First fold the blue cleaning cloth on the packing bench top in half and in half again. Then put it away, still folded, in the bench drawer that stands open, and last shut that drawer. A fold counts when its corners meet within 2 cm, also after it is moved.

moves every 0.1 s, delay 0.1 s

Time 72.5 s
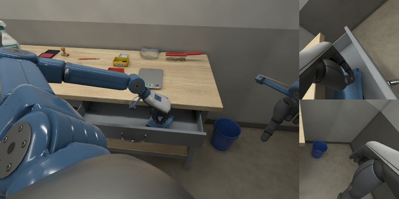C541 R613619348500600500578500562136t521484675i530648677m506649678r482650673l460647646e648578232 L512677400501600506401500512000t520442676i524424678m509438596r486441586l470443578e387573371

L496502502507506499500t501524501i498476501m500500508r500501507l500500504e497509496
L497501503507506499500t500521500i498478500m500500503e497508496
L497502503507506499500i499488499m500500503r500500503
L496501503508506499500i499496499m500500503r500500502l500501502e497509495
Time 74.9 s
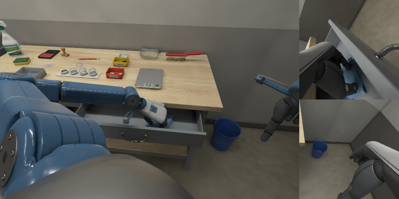C541 R613619348500600500578500562136t521484675i530648677m506649678r482650673l460647646e648578233 L509690406506594534403498524028t520468676i521399678m509438605r486443594l470444584e382591361

L499502498500486501500t503500500
L500502498501486501500t503500501
L500500498501487501500i500500501
L499492498500491500500t503501501
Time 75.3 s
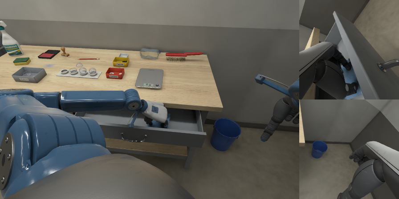C541 R613618348500600500578500562136t521484675i530648677m506649678r482650673l460647646e648578233 L509690406499594534400498503027t520468677i521401678m509438605r486443594l470444584e380606352

L499484498i500499500
L501478497498500500500
L504475495495503500500
L507478492490505500500t499500499
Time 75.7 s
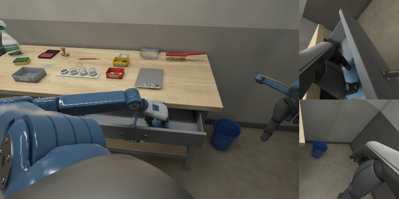C541 R613618348500600500578500562136t521484675i530648677m506649678r482650673l460647646e648578232 L509685405497594533400498498028t523468677i521400678m509438605r486443594l470444584e380606351

L511483490485507500500t498500499
L512486490482508500500
L512487491483507499500t499500500
L508490494489504499500
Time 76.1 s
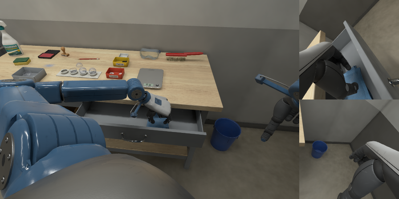C541 R613618348500600500578500562136t521484675i530648677m506649678r482650673l460647646e648578232 L514678400500599513400499509028t522468676i521400678m509438605r486443594l470444584e385591364

hold
hold
L499499498499500500500
hold
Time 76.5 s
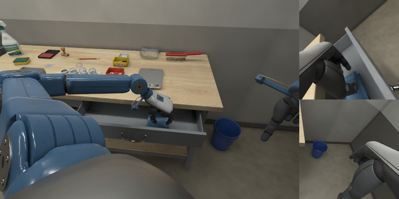C541 R613618348500600500578500562136t521484675i530648677m506649678r482650673l460647646e648578232 L515677399501600506401500511028t521468676i521400678m509438605r486443594l470444584e386590366

hold
L499502499500499499500t500499500i500501500
L499505498t500495500i500505500
L499507498500498499500t500492500i500508500e501501501
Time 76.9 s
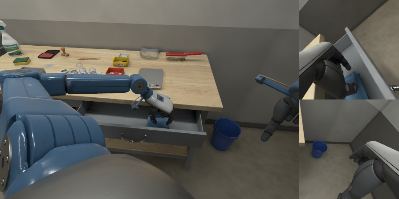C541 R613619348500600500578500562136t521484675i530648677m506649678r482650673l460647646e648578232 L515677399501600505401500511028t521468676i521400678m509438605r486443594l470444584e386590366

L500506498500498498500t500490500i500511500e501500501
L500506498500498498500t499500500i500501500e501503500
L500507498500498498500t500492498i501509498m500500498r499500498l500500499
L500507498500498499500t499500500i500502500m499500500r499500500l500501500
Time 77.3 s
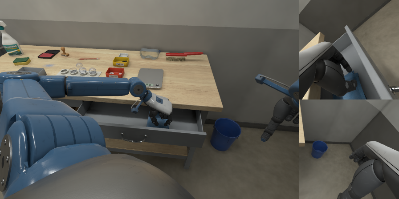C541 R613618348500600500578500562136t521484675i530648677m506649678r482650673l460647646e648578232 L515681399503600505400502508015t522459677i522409678m509438605r486443594l470444584e385591365

L500507498500498499500t500497500i500503500
L500506498501498498500t500499501i500501501l500500501
L499506498501498498500t500497500i500502500m500500501
L499504498i500503499
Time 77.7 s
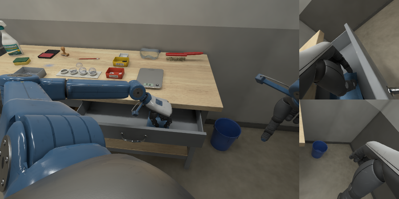C541 R613618348500600500578500562136t521484675i530648677m506649678r482650673l460647646e648578232 L516684399504600505400504506011t521457676i522412678m508438605r486443594l470445584e385593364

Lt501486496i502515495m500500497r500500496l501500497
Lt500500501i499500500m500500501r500500499l501500500
Lt500499500i499499501m500500501
Lt501494498i501504499m500500498r500499498l500500499
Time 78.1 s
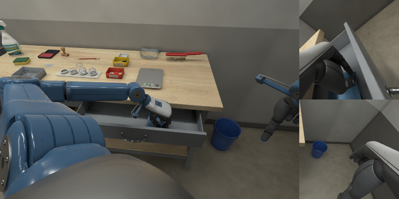C541 R613618348500600500578500562136t521484675i530648677m506649678r482650673l460647646e648578232 L516686399505600505400505505000t522448675i523422675m509438604r486443592l470444583e385594363

Lt500502501i499496501m500501500r500500501l500500501
Lt500506501i499493501m500500501
L500503498500500501500t499509502i498490502
L500507499500501501500
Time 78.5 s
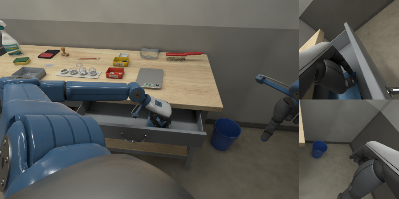C541 R613618348500600500578500562136t521484675i530648677m506649678r482650673l460647646e648578232 L516685399505600505400505505003t522452676i522416677m509438605r486443593l470445584e385594363

L500509500500502502500
L500510499
L501509499500502501500
L500509498500502501500
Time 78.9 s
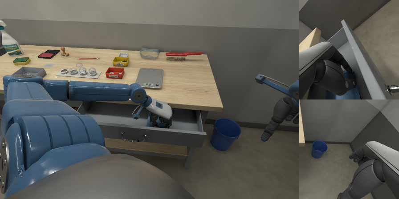C541 R613618348500600500578500562136t521484675i530648677m506649678r482650673l460647646e648578232 L516689399503600505400502506010t521456676i522412678m509438606r486443594l470445585e387594365

L500505499
hold
Lt500501500
Li500498500
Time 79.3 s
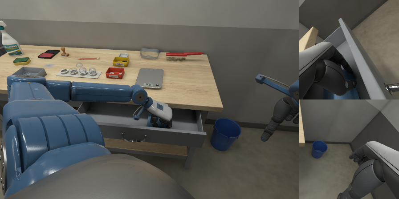C541 R613618348500600500578500562136t521484675i530648677m506649678r482650673l460647646e648578232 L516692399502600505400501508010t521456676i522412678m509438606r486443594l470445585e388595366

L499501499t501499500i500500501
L498501499t500496500i500504500
L496501499
L496501499i500506500
L496501499t500497500i500505500
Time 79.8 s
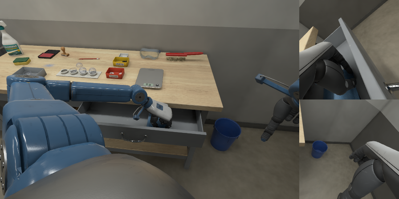C541 R613618348500600500578500562136t521484675i530648677m506649678r482650673l460647646e648578232 L515692399502600505400501508005t521453676i522415678m509438606r486443594l470445585e388595366

L496501499t500497501i500505500
L495501499i501506500
L495501499t500497501i501506500
L495501499t500496500i501507500
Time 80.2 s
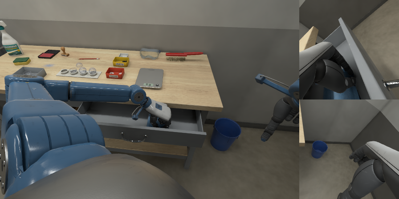C541 R613618348500600500578500562136t521484675i530648677m506649678r482650673l460647646e648578232 L514692399502600505400502508000t521449677i523420679m509438606r486443594l470445585e387594366

Lt500496500i501507499
Lt500496500i501508498
Lt500495500i500504499
Lt500494498i501509497m500500499r500500499
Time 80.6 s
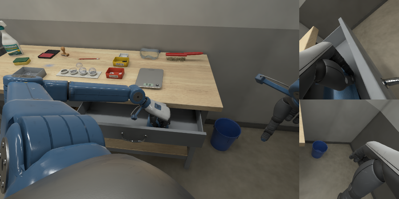C541 R613618348500600500578500562136t521484675i530648677m506649678r482650673l460647646e648578232 L514692399502600505400502508000t521445677i523424679m509438606r486443594l470445585e387594365

Lt502481493i504523492m500500496r500499496l501500497
Lt504469487i507536485m500501495r500500496l501499496
Lt504464484i507539481m500500495r500500496
Li507538482m500500495r500500496l501499496
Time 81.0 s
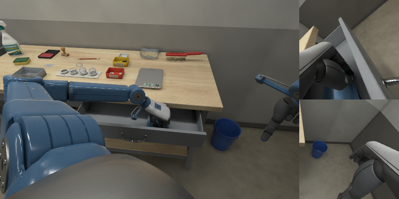C541 R613618348500600500578500562136t521484675i530648677m506649678r482650673l460647646e648578232 L514692399502600505400502508000t521444677i523426679m509438601r486443590l470444582e387594365

Lm500500496r500500496
L499496499m500500496r500499496l501499497
L499491499499501501500m500500496r500499496l500499497
L499488500498502501500m500500496r500499496l500499497e504491507
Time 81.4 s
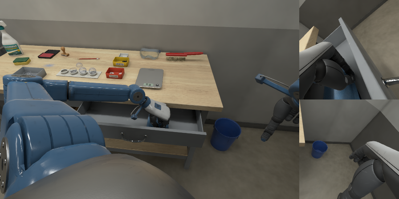C541 R613618348500600500578500562136t521484675i530648677m506649678r482650673l460647646e648578232 L513691399502600505400501508000t522444677i524426679m509438596r486442586l470443578e387594365

L500486500m500500496r500499496l500499497
L500486501499502501500m500499496r500499496l500499497
L500487500499502501500l500499497
L499490500m500498498r499498498
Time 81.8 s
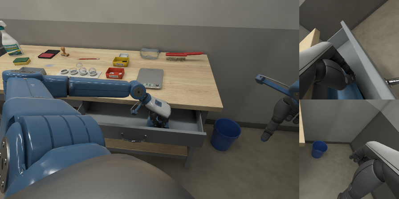C541 R613618348500600500578500562136t521484675i530648677m506649678r482650673l460647646e648578232 L514686400501600503401500511000t522444677i524426679m509437591r486441581l469441574e387590367

L499495498499500500500
Lr499498499
hold
hold
L501498500504500498500
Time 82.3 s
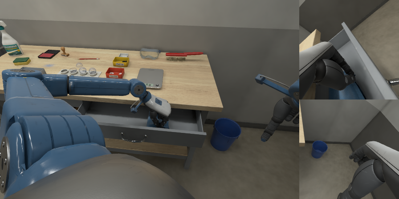C541 R613618348500600500578500562136t521484675i530648677m506649678r482650673l460647646e648578232 L514685400500600502401500511000t522444677i524426679m509436589r485439579l469441572e387590367

L503499501507500495500
L504499501508500494500
L504500501508500494500
L504500502509499494500
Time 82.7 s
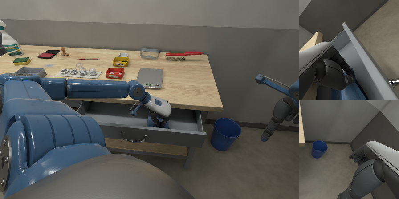C541 R613618348500600500578500562136t521484675i530648677m506649678r482650673l460647646e648578232 L515685401505599509401504512000t522444677i524426679m509436589r485439579l469441572e385593364

L503503502508499494500
L503502503508499494500t504465485
L503502502507499495500
L502501500505500496500
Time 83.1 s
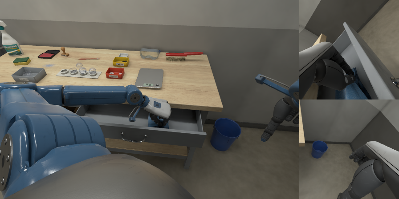C541 R613618348500600500578500562136t521484675i530648677m506649678r482650673l460647646e648578232 L517686403513597520401511511000t522444677i524426679m509436589r485439579l469441572e382598359

hold
L500498499
hold
hold
L500501498500500498500
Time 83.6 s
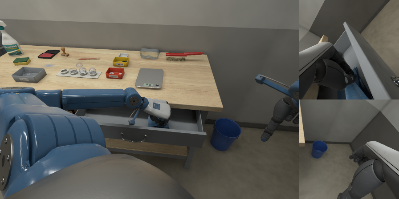C541 R613618348500600500578500562136t521484675i530648677m506649678r482650673l460647646e648578232 L518686404517596524402514512000t522444677i524426679m509436589r485439579l469441572e381601356

L500504498499500495500
L500506497499500493500
L500505498500500493500e498507494
L500503499500500495500e499504497
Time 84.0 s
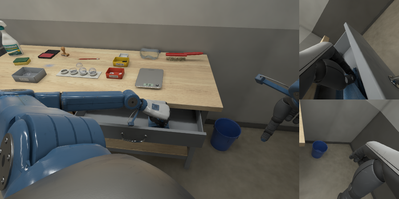C541 R613618348500600500578500562136t521484675i530648677m506649678r482650673l460647646e648578232 L518688404522595523403520512000t522444677i524426679m509436589r485439579l469441572e381602354

Le502502501
L502499498500500501500
L503498498t504466485
L504497498500500502500t503474490i505528488m500501503r500501502l501501502
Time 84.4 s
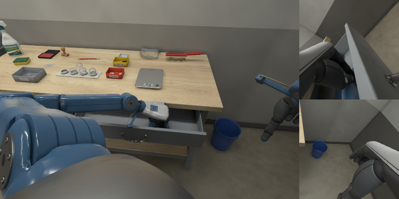C541 R613618348500600500578500562136t521484675i530648677m506649678r482650673l460647646e648578232 L519689404526594523403523512000t522444677i524426679m509436589r485439579l469441572e380603354

L504498498500500502500t501487496i502512495m500501508r500503509l501503507
L504498498501500503500t500501499i499497499m500502514r500502508l501502508
L504498498501500504500t500499500i500499499r500502511l501502509
L505498498501500504500t500502500i499496499m500500507
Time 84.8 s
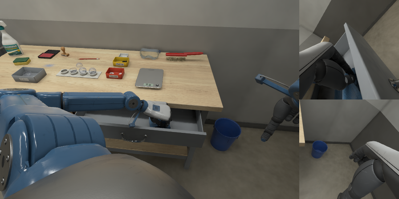C541 R613618348500600500578500562136t521484675i530648677m506649678r482650673l460647646e648578232 L520689403522595524403519512000t521444676i523424678m509438601r486442588l469443579e382602357

L505499498501500505500t501502501i500496500m500500503r500501504l501501504
L505499498501500504500t501506500i499492500r500500502
L504498498500500504500t501504500i500497501r500500501l500500501
L504498498t500507499i499496500
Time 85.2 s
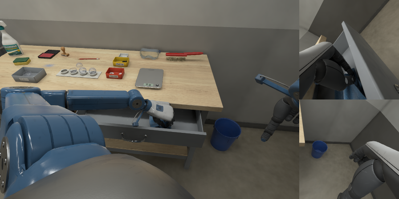C541 R613618348500600500578500562136t521484675i530648677m506649678r482650673l460647646e648578232 L522689403516596525402513512000t521448677i523418678m509438605r486443594l470445584e385602360

L503498498500500502500i500499500
L502499498t500508500i499495500
Lt501511500i499492500
Lt501514500i499490500
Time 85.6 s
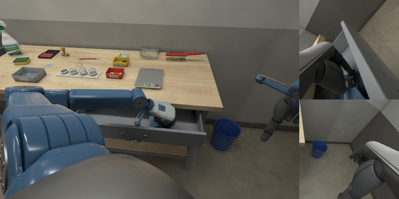C541 R613618348500600500578500562136t521484675i530648677m506649678r482650673l460647646e648578232 L523689403513596524401510512007t521455676i522415678m509438606r486443594l470445585e387603361

Lt501513500i499492500
hold
hold
hold
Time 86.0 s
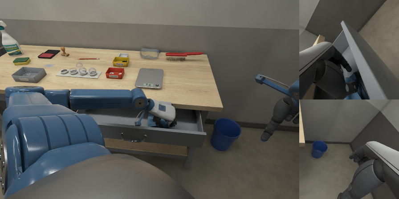C541 R613618348500600500578500562136t521484675i530648677m506649678r482650673l460647646e648578232 L523689403513596524401511512024t522468676i522406678m509438606r486443594l470445585e387603361

Lt500500501i500499500
Lt500499501
Lt500497501
L499498498t500497500
L499493497t500496500
L500488496
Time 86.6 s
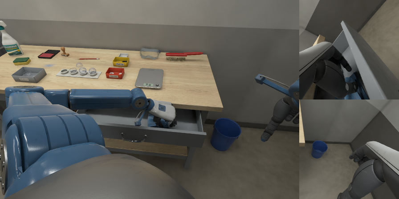C541 R613618348500600500578500562136t521484675i530648677m506649678r482650673l460647646e648578232 L523689403513596524401510512023t521466677i522406678m509438606r486443594l470445585e386603361

L500484496t500497500
L499484496
L498484495499500501500
L496484495498500502500
